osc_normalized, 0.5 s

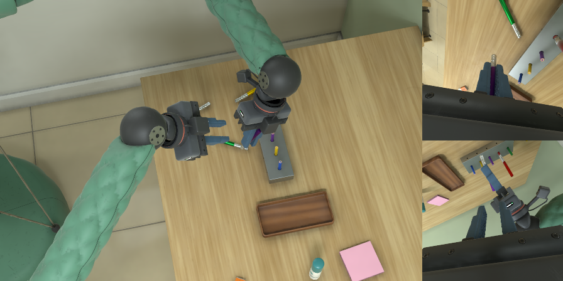R 741 327 261, 43 60 -67, -64 73 24, 24. L 774 393 131, -12 -37 -92, 57 73 -37, 9. Camera 1092 -205 1576, -25 35 -90, 86 51 -4

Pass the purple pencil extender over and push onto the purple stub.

[0.118, 0.183, -0.087, 0.226, 0.025, 0.098, 0.57, 0.120, 0.341, -0.014, 0.243, -0.410, -0.021, 1.00]
